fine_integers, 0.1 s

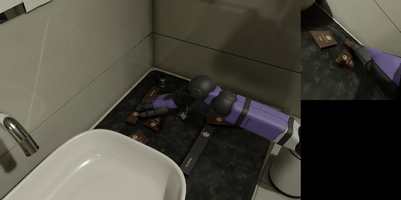R 701 61 4, 4 0 -100, 100 1 4, 25, tips 56 104 75, 27 140 92, 4 148 98, -18 143 91, -40 120 81. Camera 393 636 703, 39 -63 -67, -86 -51 -1
70057,6074,357,21918,22086,459,2543,5552,10373,7466,2669,14020,9203,449,14811,9849,-1797,14262,9144,-3961,12002,8115

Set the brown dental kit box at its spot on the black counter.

71695,5280,2822,21495,22438,589,2408,5528,10380,7469,2705,14084,9194,498,14579,10174,-1795,14270,9165,-3957,12011,8084
